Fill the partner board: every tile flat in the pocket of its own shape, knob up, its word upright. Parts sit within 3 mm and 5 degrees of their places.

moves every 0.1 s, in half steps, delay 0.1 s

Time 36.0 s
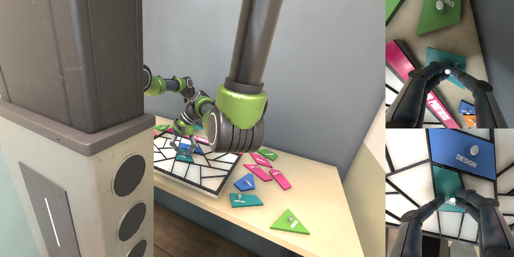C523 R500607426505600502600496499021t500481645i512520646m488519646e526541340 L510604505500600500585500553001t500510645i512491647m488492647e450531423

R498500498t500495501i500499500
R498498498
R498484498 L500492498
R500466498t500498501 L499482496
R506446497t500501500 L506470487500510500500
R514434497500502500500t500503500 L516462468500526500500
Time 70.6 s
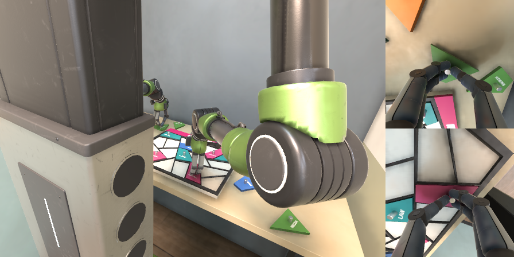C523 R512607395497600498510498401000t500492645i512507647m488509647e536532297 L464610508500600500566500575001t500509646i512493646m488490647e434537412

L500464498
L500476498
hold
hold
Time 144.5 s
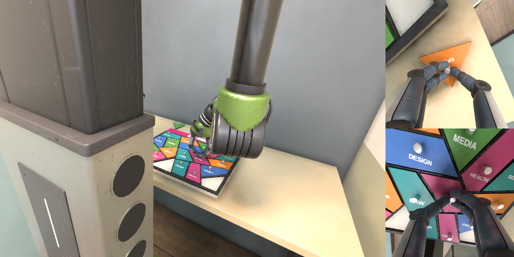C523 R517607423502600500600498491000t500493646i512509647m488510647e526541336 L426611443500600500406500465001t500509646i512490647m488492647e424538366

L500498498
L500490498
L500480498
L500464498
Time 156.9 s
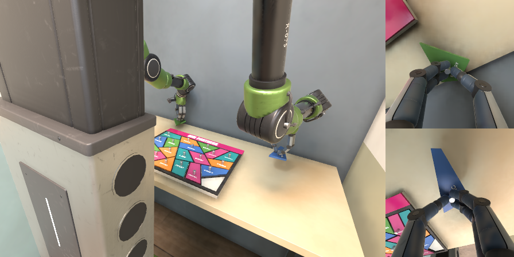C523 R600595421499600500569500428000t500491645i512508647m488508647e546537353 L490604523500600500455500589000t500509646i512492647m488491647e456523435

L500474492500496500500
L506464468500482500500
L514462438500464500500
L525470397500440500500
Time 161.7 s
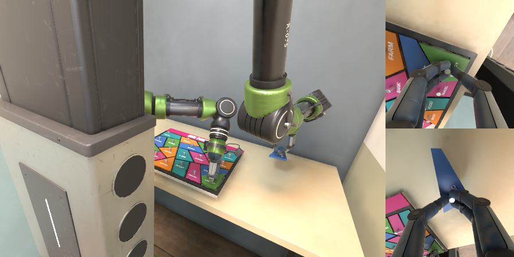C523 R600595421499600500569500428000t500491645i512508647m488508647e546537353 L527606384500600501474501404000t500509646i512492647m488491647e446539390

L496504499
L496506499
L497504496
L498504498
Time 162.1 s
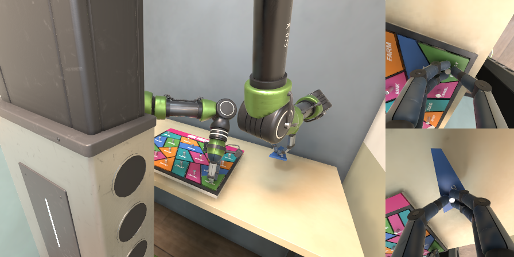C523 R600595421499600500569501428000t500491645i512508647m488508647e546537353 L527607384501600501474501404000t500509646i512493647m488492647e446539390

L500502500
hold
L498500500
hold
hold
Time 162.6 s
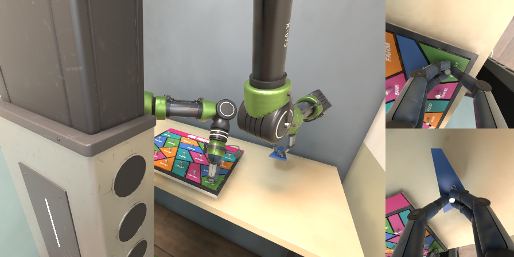C523 R600594421499600500569500428000t500491645i512508647m488508647e546537353 L527607384500600501474501404000t500509646i512493647m488492647e446539390

Lt500498499i500501499m500502499
Lt500503499i500496499m500497499
Lt500508500i500491500m500492500
Lt500510500i500489500m500490500
Lt500510500i500490500m500491500
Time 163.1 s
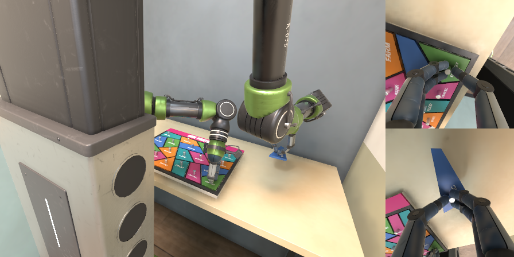C523 R600595421499600500569500428000t500491645i512508647m488508647e546537353 L527607384500600501474501404008t500513645i512488646m488488646e446539390

Lt500508500i500495500m500495500
Lm500498500
Lt500501500
L498496498
L498494498t500499500
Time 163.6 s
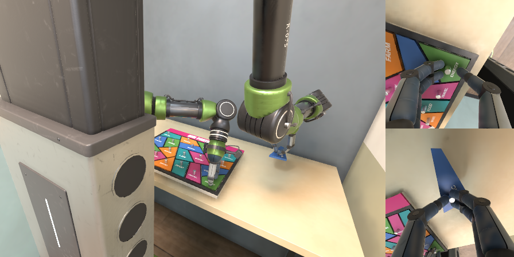C523 R600595421499600500569500428000t500491645i512508647m488508647e546537353 L527607384500600501474501404024t500522645i512481646m488481646e446539390

L498480498t500498500
L496460501
L493442507500496500500
L485432519500492500500
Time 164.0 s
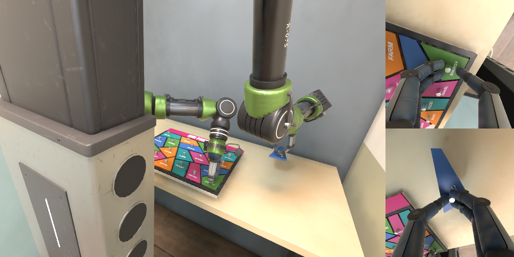C523 R600595421499600500569500428000t500491645i512508647m488508647e546537353 L527605384500600501474501404022t500520645i512481646m488481646e446539390

R496500499 L470438545500480500500
R496506499500498500500 L450456579500464500500
R484512499502488500500 L432474611500448500500
R464516501502474498500 L418488634500436500500
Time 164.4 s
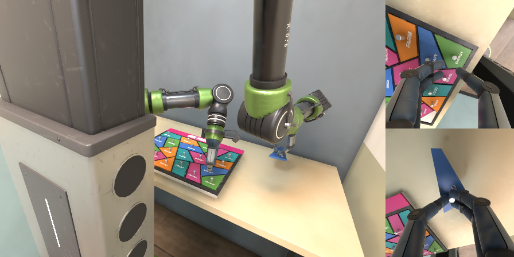C523 R600595421499600500570501428000t500491645i512508647m488508647e546537353 L524595390500600501483501402021t500520645i512481646m488481646e441540391

R433512501503450495500 L412494644500428502500
R403500503510424488500 L407498649500422502500
R380484501520402478500 L407500651502420502500
R365468498532390465500 L405500651502418500500
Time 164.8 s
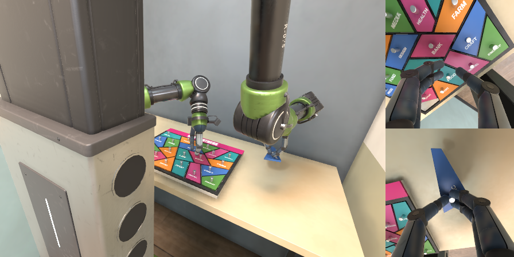C523 R592597422502600502584500446000t500491645i512508647m488508647e543538352 L510593413500600500520500402021t500520645i512481646m488481647e431541389

R359460497539386458500 L407500651502418500500
R354458496538382454500 L407498651502418502500
R355464498534380455500 L408500653502418502500
R355472500526376454500 L408500653502420502500
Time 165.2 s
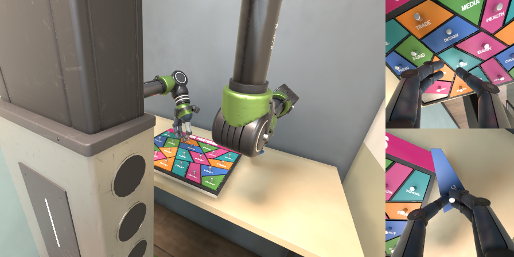C523 R571592422515595526599484503000t500491645i512508647m488508647e528541339 L496593437500600500561500421021t500520645i512481646m488481647e427541387

R356480502518376456500 L408500655502422502500
R354486502510374455500 L408500655502426502500
R354490502505374454500 L408500655502428502500
R354492502503374455500 L408500655502432502500
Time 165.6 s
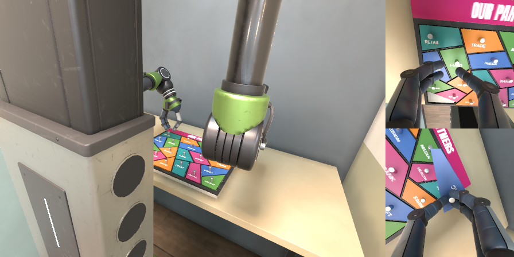C523 R547588423513587548568457560000t500491645i512508647m488508647e523540326 L481593461500600499589500454021t500520645i512481646m488481647e430541391

R353494500503374455500 L408498653502434502500
R354496502503376455500 L408498653502438502500
R354500502503376455500 L408498653502442502500
R354502504501376455500 L408498655502444502500
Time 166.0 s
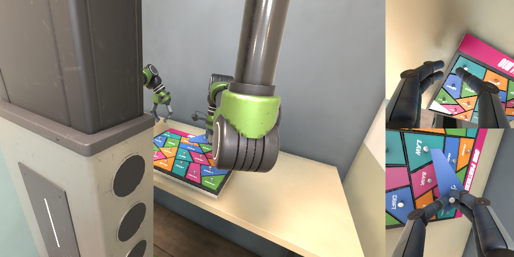C523 R523587424499584554501446584000t500491645i512508647m488508647e527540323 L466593486500600499599500490021t500520645i512481646m488481647e432539404

R352504504499376453500 L408498655502448502500
R352508504497376454500 L408498655502450502500
R352512504493378454500 L409498652502452502500
R352518506485378454500 L411498648502456502500
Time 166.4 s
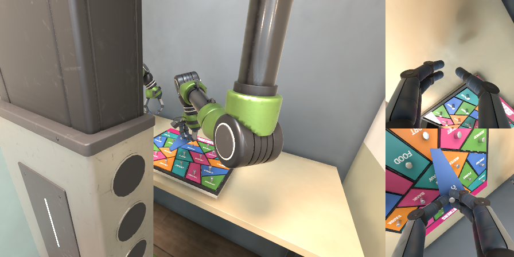C523 R499588425486586548434455561000t500491645i512508647m488508647e529540329 L452594511500600499598500520021t500520645i512481646m488481647e430535421

R352526506475380454500 L422496631502462502500
R355534508464382452500 L437498606502470502500
R359538507460386453500 L457498574502478502500
R365538506459390459500 L477498541
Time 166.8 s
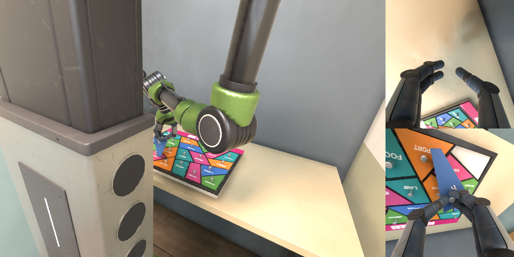C523 R475592426484595526402482507000t500491645i512508647m488508647e520540344 L438594533500600499591501541021t500520645i512481646m488481647e426525440

R382534503467404468500 L491498516
R410526499478426480500
R443520499490450490500 L500496500502500500500
R471516498 L502496498
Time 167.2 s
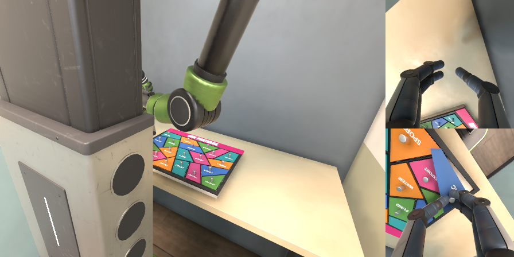C523 R455598426497600501411498455000t500491645i512508647m488508647e503535358 L435594538500600499589501546021t500520645i512481646m488481647e425521445

R489514498
R498512498
R500510498
R500506498500500502500
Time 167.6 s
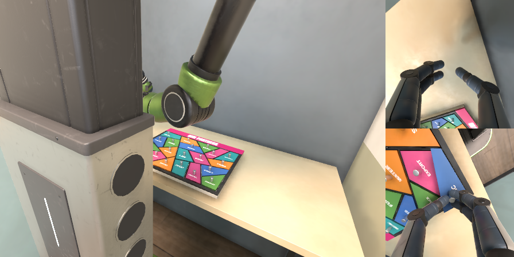C523 R452601426499600499417499445000t500491645i512508647m488508647e501534359 L435594538500600500589500546021t500520645i512481646m488481647e425521445

hold
hold
hold
hold
hold
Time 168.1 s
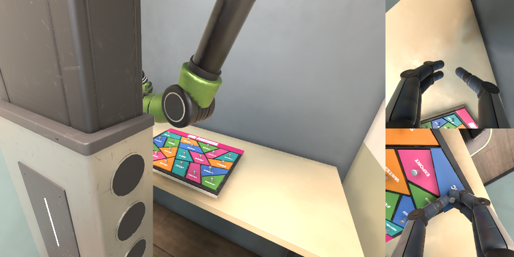C523 R452602426498600499417498445000t500491645i512508647m488508647e501534359 L435594538500600500589500546021t500520645i512481646m488481647e425521445

L504496497
L505496495
hold
hold
hold
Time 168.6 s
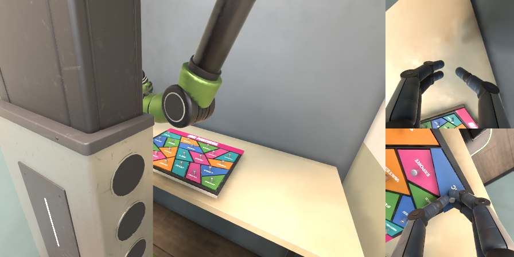C523 R452602426498600499417498445000t500491645i512508647m488508647e501534359 L436594538500600500589500546021t500520645i512481646m488481647e425522445

hold
R502506498
R502512498500500502500
R502516498
R502516498498500502500
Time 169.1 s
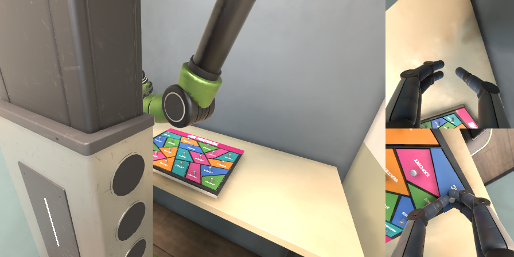C523 R452603426498600499417498445000t500491645i512508647m488508647e501534359 L436594538500600500589500546021t500520645i512481646m488481647e425522445

R502516498
R502512498
R502510500
R502508500
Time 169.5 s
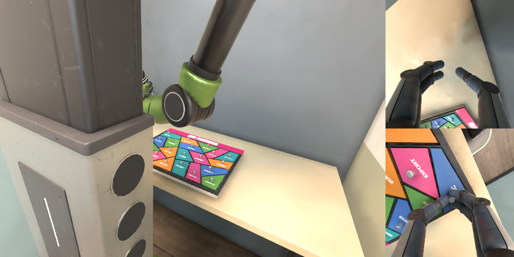C523 R452606426497600498417496445000t500491645i512508647m488508647e501534359 L436594538500600500589500546021t500520645i512481646m488481647e425522445

R500506498
hold
R499504496
R501502496
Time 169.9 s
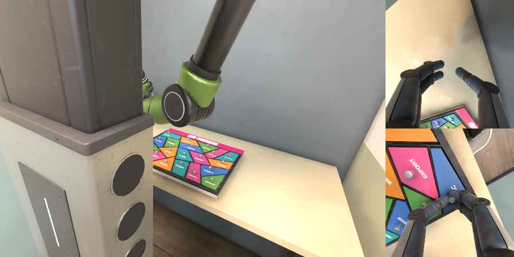C523 R452607426497600498417496445000t500491645i512508647m488508647e501534359 L436594538500600500589500546021t500520645i512481646m488481647e425522445

R503502495
R504500497
hold
R502500498
R500500498
hold
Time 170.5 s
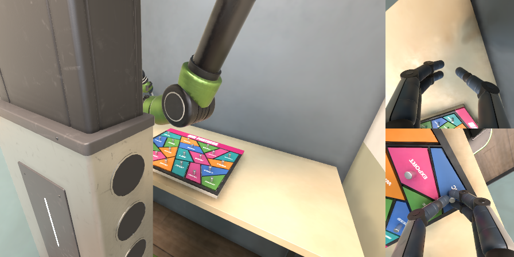C523 R452607426497600498417496445000t500491645i512508646m488508647e501534359 L436594538500600500589500546021t500520645i512481646m488481647e425522445

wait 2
Rt500500499i500501500m500501499
Rt500494500i500506500m500506499
Rt500490500i500510500m500510499
Rt500490501i500511500m500510500
Rt500492500
Rt500494500i500503500
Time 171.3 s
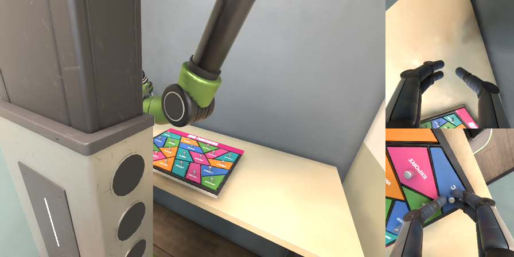C523 R452607426497600498417496445015t500484645i512515646m488516646e501534359 L436594538500600500589500546021t500520645i512481646m488481647e425522445

Rt500495500m500501500
Rt500499500
R502494498t500501500
R502488498t500502500
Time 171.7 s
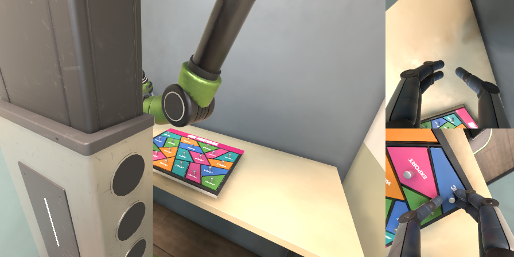C523 R452607426497600498417496445024t500478645i512519646m488519646e501534359 L436594538500600500589500546021t500520645i512481646m488481647e425522445

R502468498
R504450497
R514434497500502500500
R530432496500504500500
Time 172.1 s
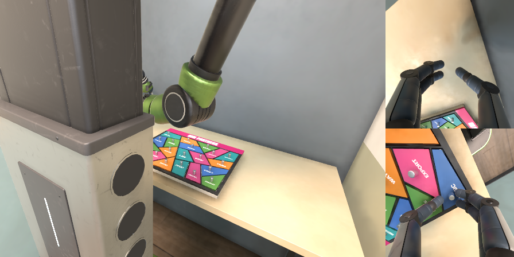C523 R452604426497600498417496445022t500480645i512519646m488519646e501534359 L436594538500600500589500546021t500520645i512481646m488481647e425522445

R562446496500510500500
R595466494502516500500
R627484494502522498500
R645494492500526498500
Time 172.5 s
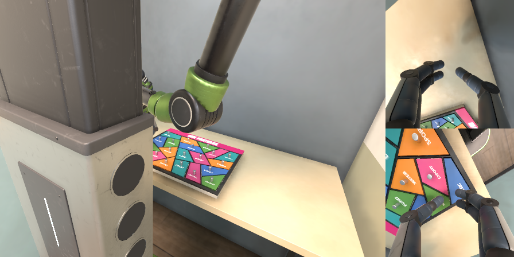C523 R460594426497600499414496448022t500480645i512519646m488519646e507537356 L436594538500600500589500546021t500520645i512481646m488481647e425522445

R659496489500530498500
R665498488500534498500
R672498483502538498500
R675500480502542498500
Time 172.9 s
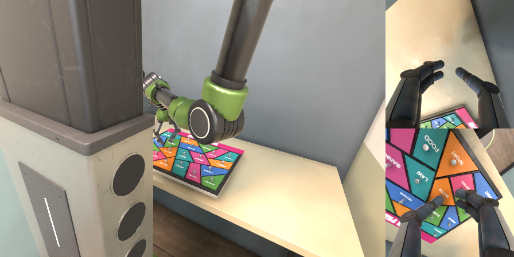C523 R484594425497600499407497463022t500480645i512519646m488519646e518540347 L436594538500600500589500546021t500520645i512481646m488481647e425522445

R680500473501546496500
R683500468499550496500
R686500460499554496500
R685500454499556496500
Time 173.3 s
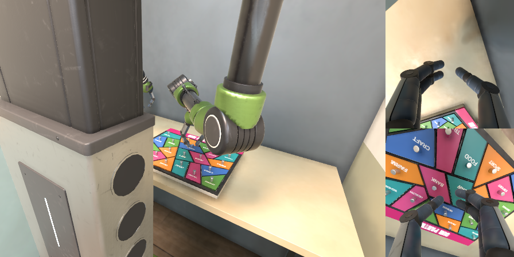C523 R513594422497600500401497486022t500480645i512519646m488519646e525541338 L436594538500600500589500546021t500520645i512481646m488481647e425522445

R683500446499558496500
R680498440499560496500
R676498433499560496500
R672500430499560496500
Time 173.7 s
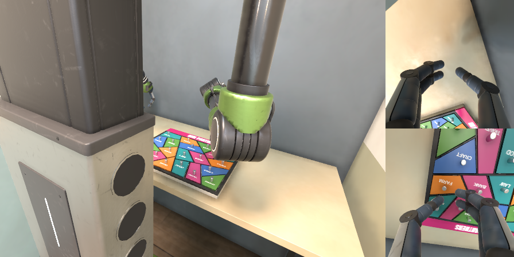C523 R542594415498600500402498518022t500480645i512519646m488519646e526540331 L436594538500600500589500546021t500520645i512481646m488481647e425522445

R663500427499556496500
R649500430499552496500
R623502441499542496500
R593502453499532496500
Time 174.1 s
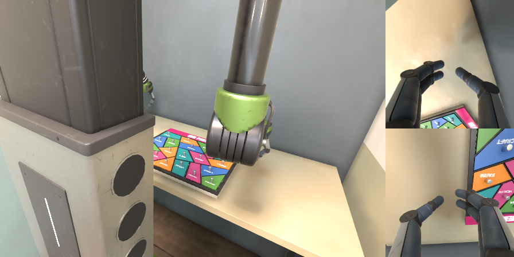C523 R569593404498600500412498548022t500480645i512519646m488519646e524540331 L436594538500600500589500546021t500520645i512481646m488481647e425522445

R557504470
R530502486
hold
R504500497500502498500
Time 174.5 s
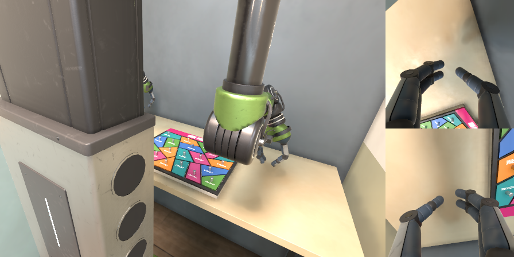C523 R581594398499600500420499559022t500480645i512519646m488519646e524541333 L436594538500600500589500546021t500520645i512481646m488481647e425522445

hold
hold
hold
hold
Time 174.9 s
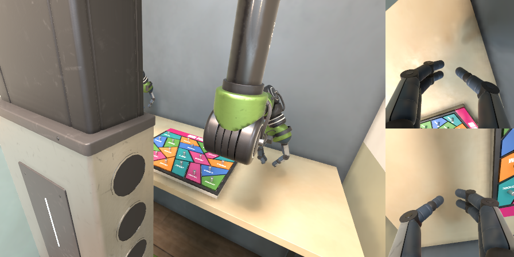C523 R581594398500600500420500560022t500480645i512519646m488519646e524541333 L436594538500600500589500546021t500520645i512481646m488481647e425522445

hold
hold
hold
hold
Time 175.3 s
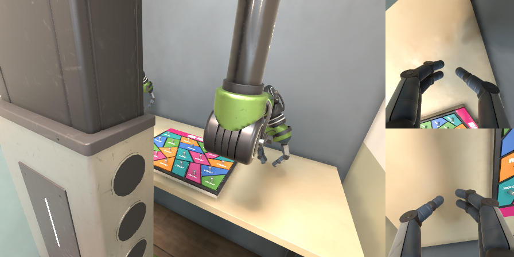C523 R581594398500600500420500560022t500480645i512519646m488519646e524541333 L436594538500600500589500546021t500520645i512481646m488481647e425522445

hold
hold
hold
hold
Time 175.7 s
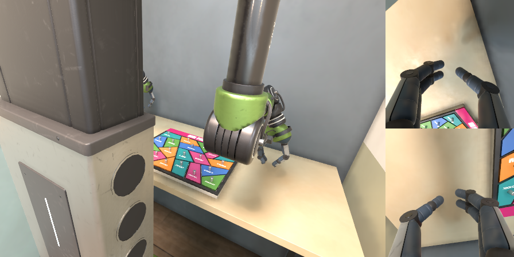C523 R581594398500600500420500560022t500480645i512519646m488519646e524541333 L436594538500600500589500546021t500520645i512481646m488481647e425522445

done
